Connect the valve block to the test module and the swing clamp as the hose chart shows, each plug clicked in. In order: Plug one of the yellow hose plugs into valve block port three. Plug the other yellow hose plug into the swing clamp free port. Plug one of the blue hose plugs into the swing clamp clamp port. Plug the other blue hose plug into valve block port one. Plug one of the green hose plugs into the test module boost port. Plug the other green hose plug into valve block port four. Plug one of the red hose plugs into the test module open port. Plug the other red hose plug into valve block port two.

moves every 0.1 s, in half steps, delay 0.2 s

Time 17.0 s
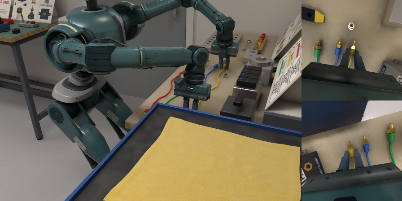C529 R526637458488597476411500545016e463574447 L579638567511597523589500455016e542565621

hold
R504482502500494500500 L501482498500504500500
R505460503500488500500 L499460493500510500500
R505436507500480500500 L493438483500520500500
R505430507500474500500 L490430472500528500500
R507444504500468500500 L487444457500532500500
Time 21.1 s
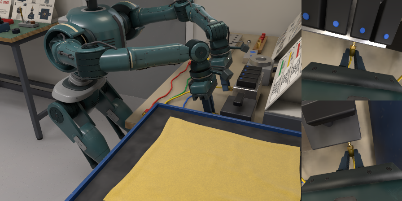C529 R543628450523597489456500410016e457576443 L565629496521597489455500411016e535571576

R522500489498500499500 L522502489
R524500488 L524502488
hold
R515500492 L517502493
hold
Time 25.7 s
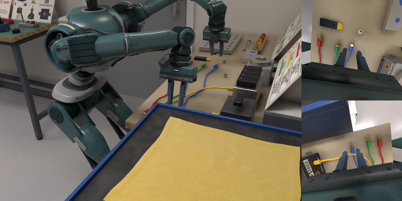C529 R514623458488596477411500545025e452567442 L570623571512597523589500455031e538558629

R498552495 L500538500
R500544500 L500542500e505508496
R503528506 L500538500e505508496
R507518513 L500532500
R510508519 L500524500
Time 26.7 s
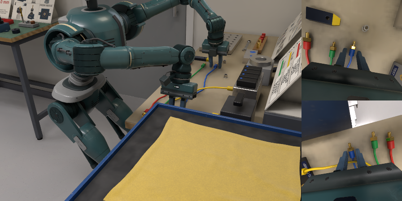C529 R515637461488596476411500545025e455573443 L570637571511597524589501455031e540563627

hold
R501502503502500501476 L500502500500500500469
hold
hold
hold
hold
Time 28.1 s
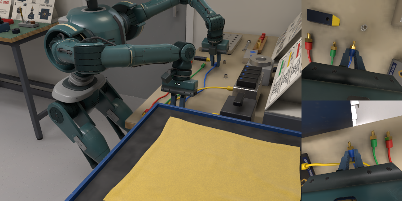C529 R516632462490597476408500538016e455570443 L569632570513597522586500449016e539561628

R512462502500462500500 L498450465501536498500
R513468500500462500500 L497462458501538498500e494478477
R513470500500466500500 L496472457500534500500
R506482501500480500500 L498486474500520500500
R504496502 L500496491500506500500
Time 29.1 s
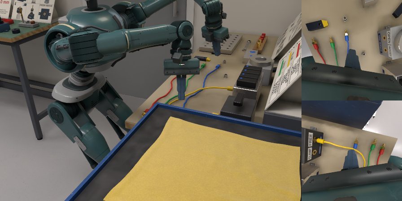C529 R520618463500597474400500500006e454565444 L568618559521596516560500420004e538555623

R492506494500526500500 L508510524500480500500
R492508494500530500500 L510512528500476500500
R492508494500532500500 L511512531500472500500
R492508494500532500500 L509512530499474502500
R491508495500530500500 L508512527499476502500
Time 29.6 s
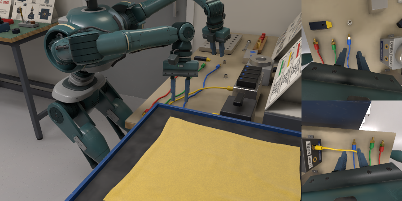C529 R518620462494597474402500521031e454566444 L571620565518596519573500432031e538557626

R493506496500522500500 L508508520500482500500
R496502495500514500500 L504506514500488500500
R499500497500508500500 L503502506500494500500
R500500500 L501502503
L500500500
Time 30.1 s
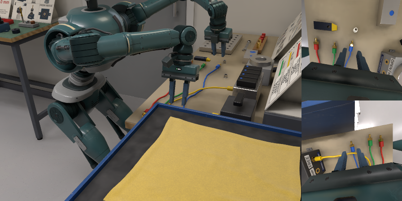C529 R517621461489597476409500541031e454567444 L572622570514597522584500445031e538558628

hold
R498502499500500500494
R493508487500498500500 L500506500
R488518471 L499512497
R488536471501498498500 L499522497
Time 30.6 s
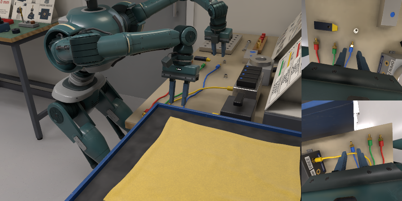C529 R516621460489597476409500541025e453567443 L572622570514597522584500445031e538559628

R493552483 L499528497e503504495
R497554494 L498536499
R498544499 L499538497
R502532505 L498538499
R505520512 L501532498
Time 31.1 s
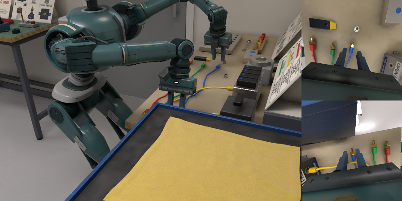C529 R514632456490597477408500540025e451572441 L572630570514597522584500445031e539561627

R508508520 L500526500
R510502523 L500518500
R509502521 L500514500
R508506515e513492509 L500510500
R504506509e508492506 L500506500
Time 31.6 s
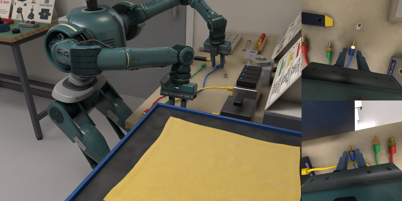C529 R516636460490597476408501540025e454573442 L572637569514597522584500445031e540564627

R502502505e504500502
hold
hold
R500502500500500500475 L500502500501500498469
hold
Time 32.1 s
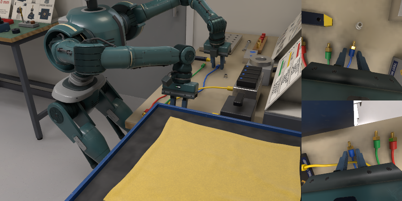C529 R517637461490597476408500540025e456573443 L572637569514597522584500445031e540564627

hold
hold
hold
hold
R504484502500494500500 L501486498498506499500
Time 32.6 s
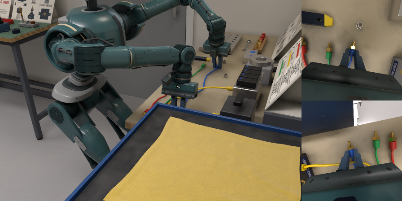C529 R517637461490597476408500540016e456573443 L572637569514596522584500445016e540564626

R504462505500486500500 L498466495498512499500
R505444507500476500500 L497444489500520500500e490474502
R506440506500470500500 L496434482502528501500e488468496
R510450503500466500500 L496440473500532500500
R512460502500464500500 L494448465500534500500
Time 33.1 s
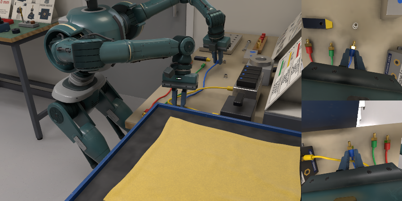C529 R518627462494597475403500525016e454569443 L572627567518596520575500434016e539559627

R512468502500462500500 L496458457500534500500
R514470503500462500500 L494470452500534500500
R519474503500464500500 L494484447500536500500
R524480506500464500500 L492494442500536500500
R530490507500462500500 L492498439500534500500
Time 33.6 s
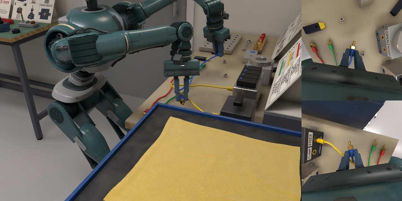C529 R521618463502597474400500495016e453566444 L570618557522597514553500415016e538556623

R535498507501462498500 L492498439500534500500e501496460
R535500507501464498500 L492500439500534500500e500496457
R537500508500464500500 L492500439500536500500
R537500508498464499500 L492500439500534500500
R537500508499464497500 L492500439498534499500
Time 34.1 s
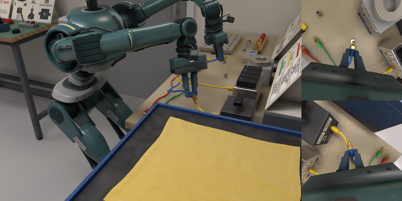C529 R529616465510597477408500461016e456566445 L567617541525597506523500403016e539556612

R534502509501464498500 L490500438498534499500
R533504506500464500500e513500509 L492500439500534500500
R528508503500466500500 L491502441500536500500
R522514500500468500500 L491504443500536500500
R517520498500470500500 L500512453500532500500e499512468
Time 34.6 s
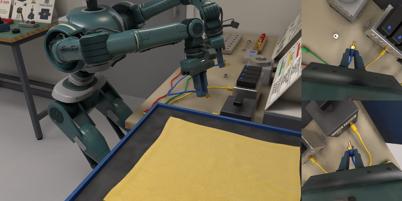C529 R539617466518597481426500433016e460567447 L565618524526597498491500400016e539558601

R515524497500470500500 L508522463500530500500e501516476
R514524494501470498500 L515532476500530500500e505522487
R514526494501472498500 L520538483500528500500
R514528494500480500500 L519540490500520500500
R511530497498486499500 L513534493500510500500
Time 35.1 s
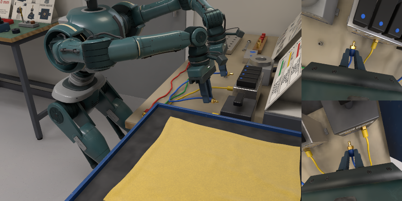C529 R544624465523597488450501413016e461572447 L567624514524597490460500408016e540564593

R505520498 L506520497498504499500
R501506498500498500500
hold
hold
R506500489501502503500 L512498504502500501500
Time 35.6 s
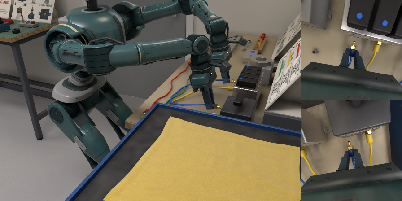C529 R545628465524597489456500410016e462574447 L568629513523597488455500411016e540567593

R510500481 L523498508
R517500482 L524500501
R519500485 L521500495
R520500488 L518500491
R522500489 L521500491500500500500
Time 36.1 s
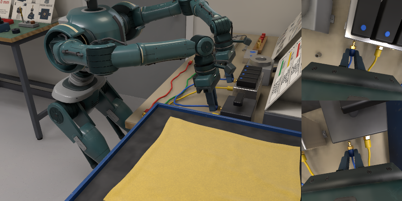C529 R548628461522597489455500410016e464575448 L573628513523597489455500411016e541569592

R524502488 L526500489
R524502488 L526502489
R524502488 L523502490
L523502492
hold
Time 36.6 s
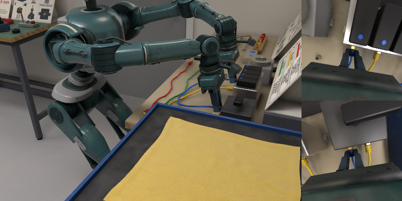C529 R551628460520597490455500410016e467576451 L576628512521597490455500411016e540571588

hold
R509502496 L509502496
R503502499498502495515 L504502500497500496515
L503502499
hold
R500500500
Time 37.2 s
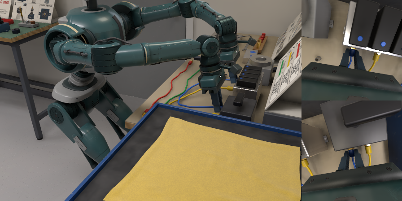C529 R551628460522597489455500411026e466575450 L576628512522597489455500411016e540570590

hold
hold
R500496500 L499496502500498500500
R500482500500506500500 L499482502500494500500e496486498
R498464499500514500500 L501464503500488500500e491474495
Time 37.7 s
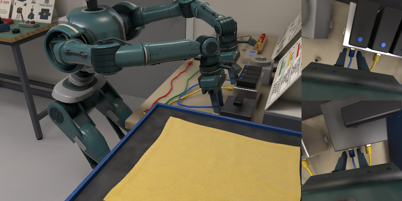C529 R551628460522597489455500411031e466575450 L576628511523597489455500410031e540570590

R493448501500522500500 L497448510500478500500
R484446501500530500500 L494442520500470500500
R477450501500534500500 L491446529500466500500
R472458501500536500500 L489456537500466500500
R467468503500536500500 L486468544500464500500
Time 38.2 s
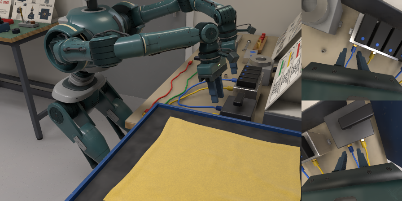C529 R548616460520597484436500423031e465569451 L575616516525597494476500403031e538562591

R461476505500538500500 L483478550500464500500
R455488503501538503500 L482488556500464500500
R451494503501536503500 L483496559500464500500e499478545
R447500506500536500500 L482500560500464500500e498480546
R447500506500536500500 L480500559500466500500e497484544
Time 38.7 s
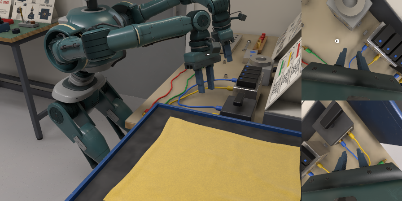C529 R537610461513597478414500449031e460565448 L571611529526597502509500400031e538556602

R447502506499538502500 L479500561500464500500
R449500507499538502500e476490490 L480500559500464500500
R448498509500536500500e475486491 L481500558501464503500
R446500508502536501500 L480502559501464503500
R447504506501538503500 L480504559500464500500
